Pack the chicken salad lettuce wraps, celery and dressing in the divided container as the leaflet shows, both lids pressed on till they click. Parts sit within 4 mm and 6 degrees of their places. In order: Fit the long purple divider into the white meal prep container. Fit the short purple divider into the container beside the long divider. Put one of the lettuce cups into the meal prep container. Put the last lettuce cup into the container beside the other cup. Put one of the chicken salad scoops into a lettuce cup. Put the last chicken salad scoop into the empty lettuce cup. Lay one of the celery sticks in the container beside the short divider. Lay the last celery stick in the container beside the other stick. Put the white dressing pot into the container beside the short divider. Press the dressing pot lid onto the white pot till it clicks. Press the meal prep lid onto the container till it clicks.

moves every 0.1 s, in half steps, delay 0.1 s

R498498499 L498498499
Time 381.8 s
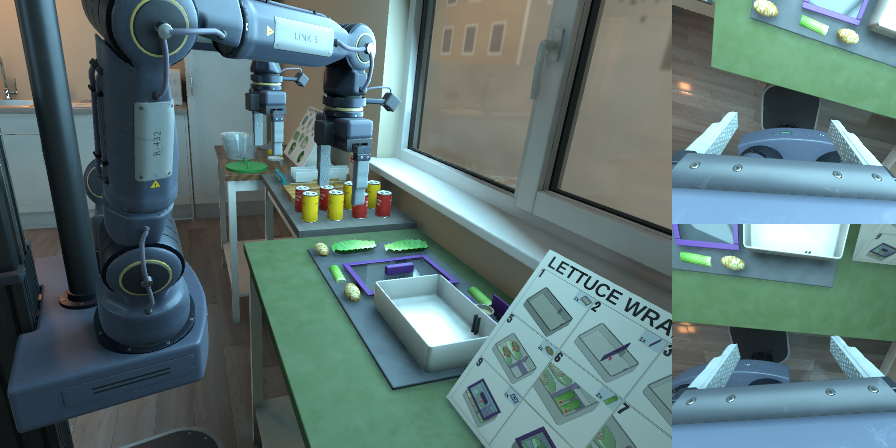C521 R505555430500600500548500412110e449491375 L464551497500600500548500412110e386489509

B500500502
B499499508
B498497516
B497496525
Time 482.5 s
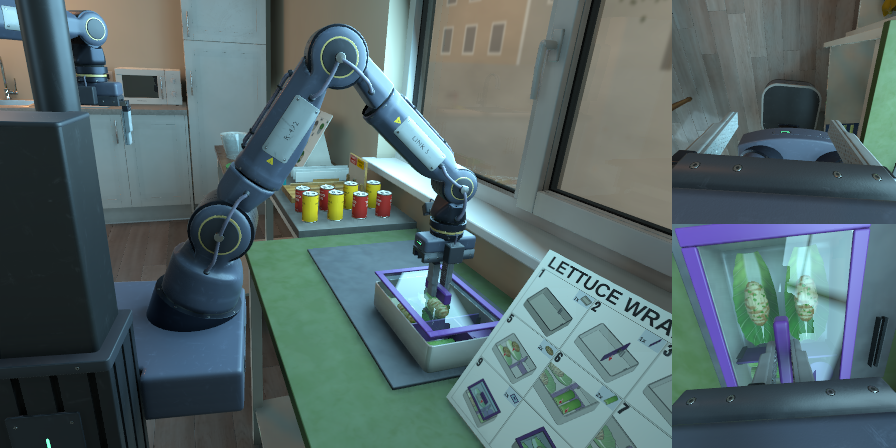C521 R558610445500600500595500530016e500499435 L371551492500600500598500518110e335489423

R497520501500498500500
R498522499
R498514499
hold
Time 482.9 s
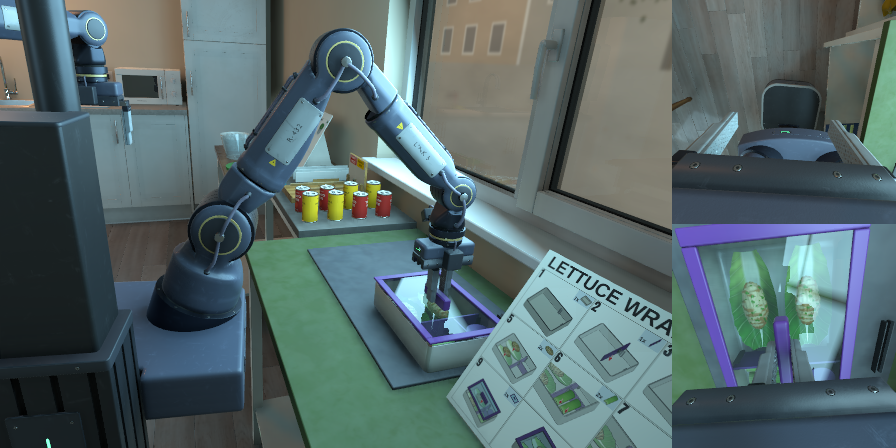C521 R558614445500600500595500531016e502501435 L371551492500600500598500517110e335489423

hold
hold
R499504497
R499508497
R498512499
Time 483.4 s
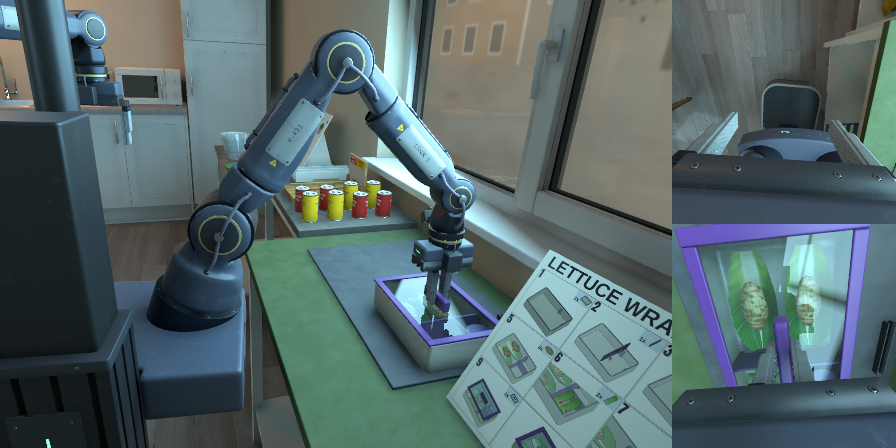C521 R558615445500600500595500531016e503501436 L371551492500600500598500518110e335489423

R498516499e511508492
hold
R498516499
hold
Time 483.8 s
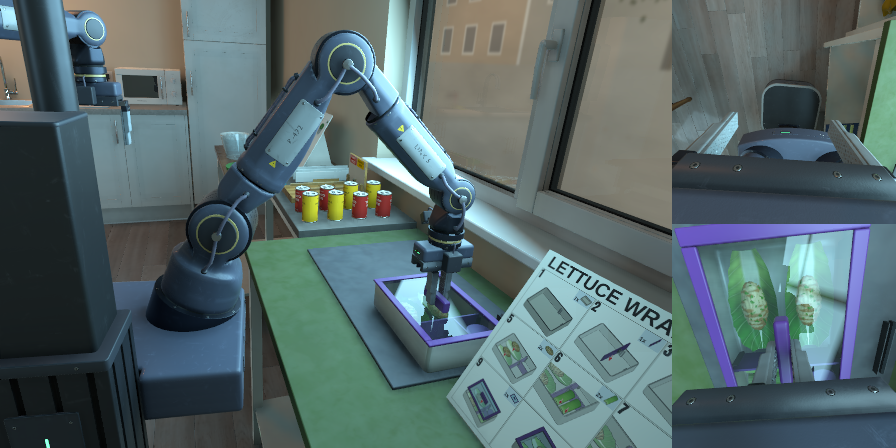C521 R558615445500600500595500531016e503502434 L371551492500600500598500517110e335489423

hold
R498508499
R498500499500500500525
hold
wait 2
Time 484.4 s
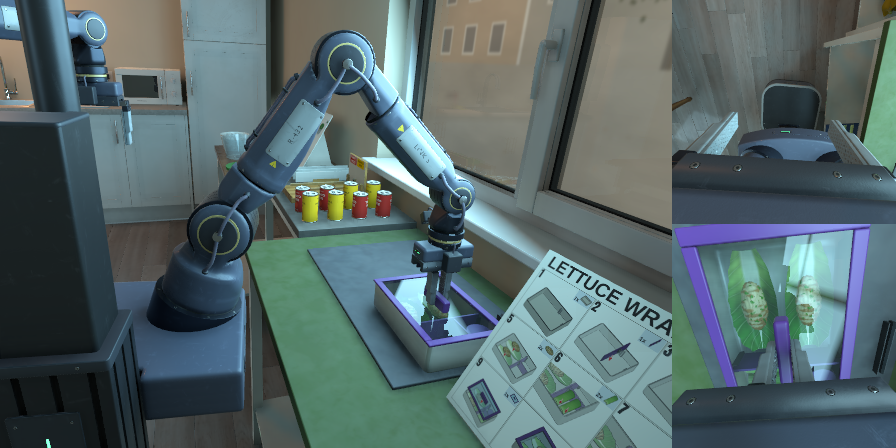C521 R558615445500600500595500531016e503501434 L371551492500600500598500518110e335489423

hold
hold
R498494499
R498474499
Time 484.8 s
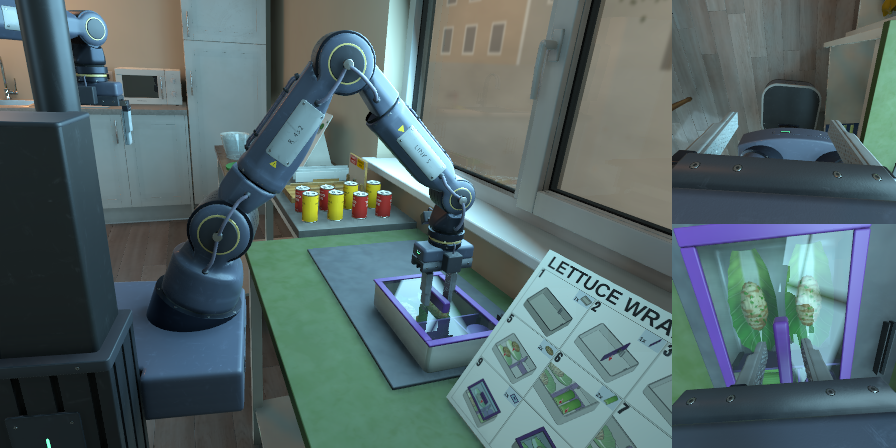C521 R558615445500600500595500531041e503501435 L371550492500600500598500518110e335489423

R498450499
R496426498
R493410496
R487398495
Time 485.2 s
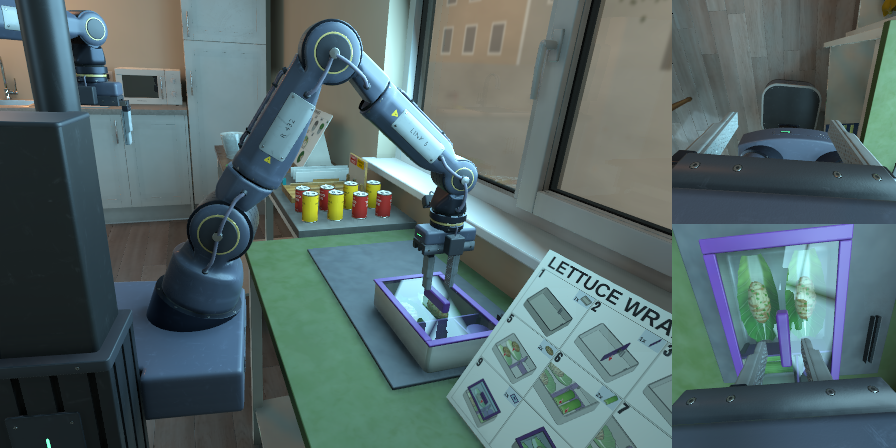C521 R557603445500600500595500531041e497498434 L371551492500600500598500518110e335489423

R478402495502500501539
R477420497
R481444497
R488472496
